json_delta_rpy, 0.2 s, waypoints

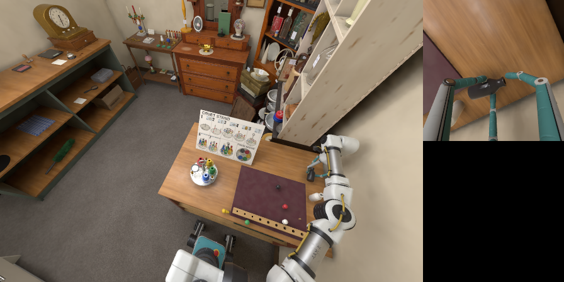R 748 -463 840, -10 0 -99, 48 -88 -5, 49, tips 0 -25 199, 34 20 200, -26 14 201. Base. Camera 196 17 1727, 51 21 -84, 37 -93 -1

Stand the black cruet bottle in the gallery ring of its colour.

{"arm": {"position": {"x": -2.1, "y": 14.1, "z": 23.8}, "rotation": {"roll": 3.3, "pitch": -0.6, "yaw": 3.0}, "grip": 0.20, "thumb": {"thumb_x": 0.0, "thumb_y": 10.3, "thumb_z": -2.6}, "index": {"index_x": -0.4, "index_y": -0.3, "index_z": -0.1}, "middle": {"middle_x": 12.2, "middle_y": -15.4, "middle_z": -4.5}}, "base": {"forward": 0.0, "left": 0.1, "turn_left": 0.0}}
